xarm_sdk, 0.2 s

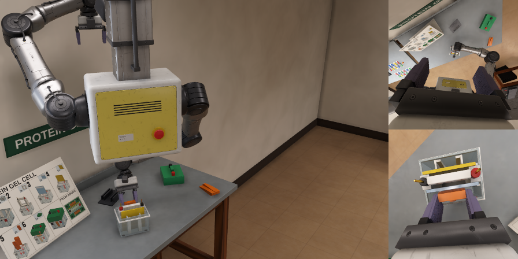R 218 3 111, -53 -2 -85, -5 100 0, 49. L 460 81 781, 1 0 -100, 0 -100 0, 94. Base. Camera -1279 225 1069, 87 -31 -38, -33 -94 1
right.set_servo_cartesian([217.5, 3.5, 110.9, 179.7, -32.0, -177.0])
right.set_gripper_position(442)
left.set_servo_cartesian([459.7, 80.9, 781.0, 179.9, -0.4, -0.1])
left.set_gripper_position(850)
base.move(0.0, 0.0, 0.0)

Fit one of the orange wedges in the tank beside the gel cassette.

right.set_servo_cartesian([217.6, 3.4, 110.2, 179.8, -32.0, -177.1])
right.set_gripper_position(578)
